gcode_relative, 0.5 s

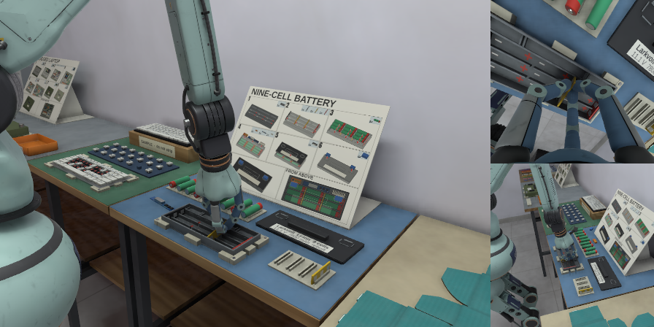R 346 -127 33, 20 6 -98, 6 -100 -5, 2, tips 0 -10 147, 6 5 146, -7 5 145. Base. Camera -168 -658 442, 69 63 -34, 68 -73 2

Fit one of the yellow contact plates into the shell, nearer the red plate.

G91 G1 X-0.6 Y0.7 Z3.6 A-0.3 B4.5 C0.0 S0.0
M100 (middle) 1.7 -0.1 -0.4
